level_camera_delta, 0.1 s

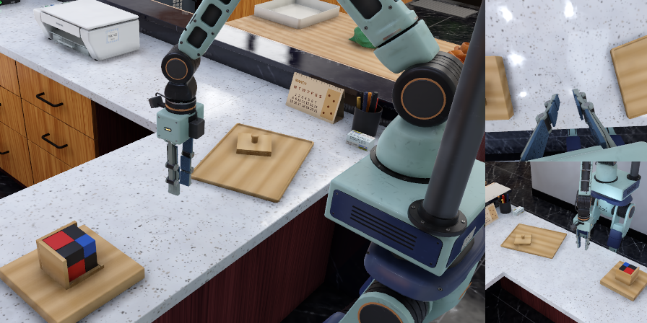R -93 688 1037, 0 100 0, 47 0 89, 34. Base. Camera 793, 4 52 86, 100 -7 0

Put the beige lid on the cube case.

R525501548500492500500 B500500500
